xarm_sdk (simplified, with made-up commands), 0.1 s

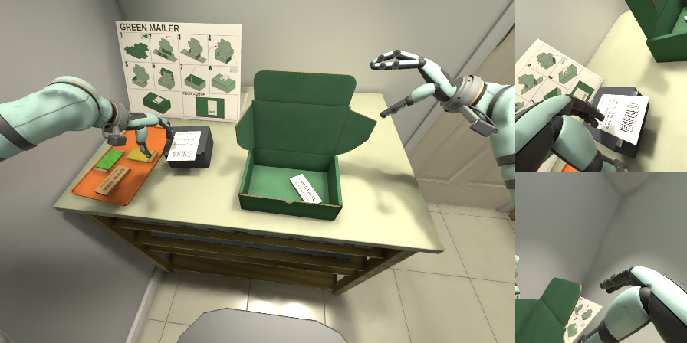R 572 -183 1088, 10 86 -49, 46 40 79, 81, tips 12 -11 103, 18 86 105, 3 89 105. L 518 317 937, -1 -1 -100, -91 41 0, 62, tips 13 -2 104, 18 -77 106, 4 -76 105. Base. Head 7 43. Camera 158 10 1328, 61 9 -79, 12 -99 -2
right.set_servo_cartesian([571.5, -182.8, 1088.3, 121.9, -21.0, 160.7])
right.set_gripper_position(850)
right.move_thumb(12.5, -10.7, 103.1)
right.move_index(17.5, 86.1, 105.2)
right.move_middle(3.1, 89.5, 105.2)
left.set_servo_cartesian([518.3, 317.3, 937.4, 179.9, -0.7, -114.0])
left.set_gripper_position(657)
left.move_thumb(12.9, -1.7, 104.5)
left.move_index(17.9, -76.9, 105.5)
left.move_middle(3.6, -76.5, 105.3)
base.move(0.0, 0.0, 0.0)
head.move(6.9, 43.0)

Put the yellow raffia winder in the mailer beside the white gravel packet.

right.move_thumb(12.5, -10.8, 103.4)
right.move_index(17.7, 88.9, 104.1)
right.move_middle(3.2, 88.8, 105.0)
left.set_servo_cartesian([542.9, 375.9, 934.8, 180.0, -0.1, -107.5])
left.set_gripper_position(658)
left.move_thumb(12.9, -1.6, 104.5)
left.move_index(17.9, -77.1, 105.5)
left.move_middle(3.6, -76.4, 105.2)
base.move(-0.1, 0.0, 0.0)
